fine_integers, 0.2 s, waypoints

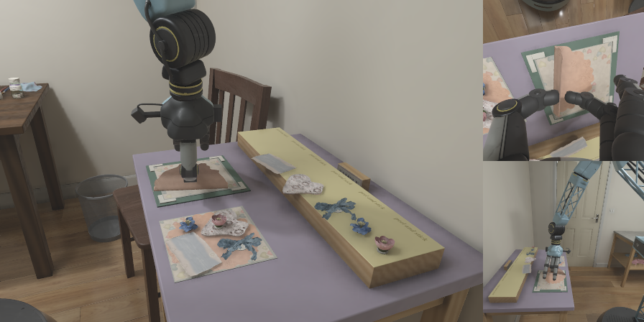R 672 35 46, -1 21 -98, 0 98 21, 7, tips 0 -18 158, 30 99 174, 0 12 160, -30 99 174. Base. Camera 708 -638 373, 10 90 -42, 99 -10 1
67187,3452,4574,65,-31162,-3240,669,0,-1789,15772,3034,9897,17449,0,1210,16029,-3034,9924,17427,0,0,0

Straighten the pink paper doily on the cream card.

67141,4381,3382,73,-31235,-2933,2639,0,-3015,15886,3034,11573,16382,0,2024,15995,-3034,11775,16252,-4,0,-1
